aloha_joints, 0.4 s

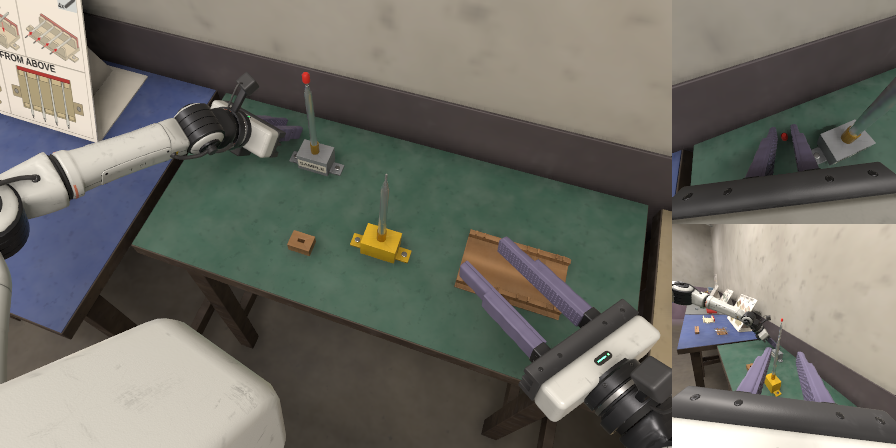R joints 108 95 -95 132 129 -24 -31, 454 -195 256, 63 75 -18, 76 -64 0, 45. L joints 99 31 -118 68 -93 30 -152, 750 193 17, 67 -22 -71, -31 -95 0, 26. Torso joints 204. Camera 174 -123 797, 45 18 -87, 31 -95 -4
[1.736, 0.542, -2.053, 1.181, -1.629, 0.523, -2.659, 0.20, 1.887, 1.657, -1.663, 2.296, 2.244, -0.422, -0.548, 0.36, 0.204]

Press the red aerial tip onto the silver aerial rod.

[1.736, 0.542, -2.053, 1.181, -1.629, 0.523, -2.660, 0.17, 1.887, 1.657, -1.663, 2.296, 2.245, -0.422, -0.549, 0.36, 0.204]
